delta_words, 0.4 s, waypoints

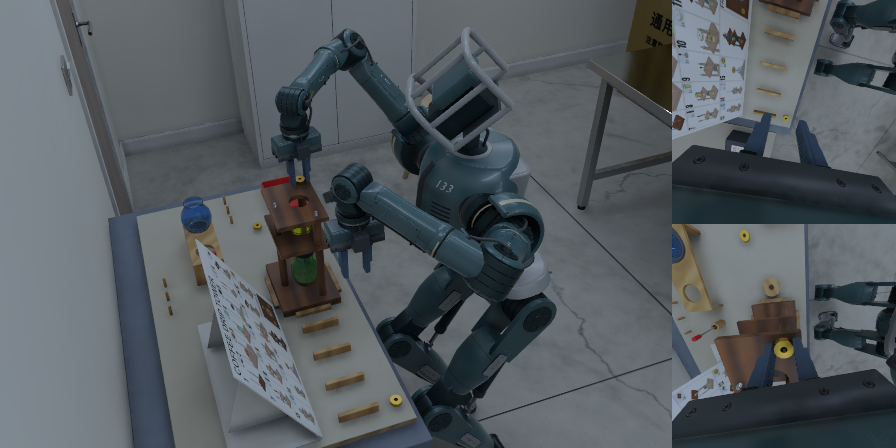R -134 944 1404, 0 100 0, 90 0 43, 26. L -4 938 1058, 0 100 -1, 95 0 32, 36. Base. Camera 1252, -3 61 79, 100 5 0

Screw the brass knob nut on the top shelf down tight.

R right 0 ccw 17 open 15 L right 0 B500500500
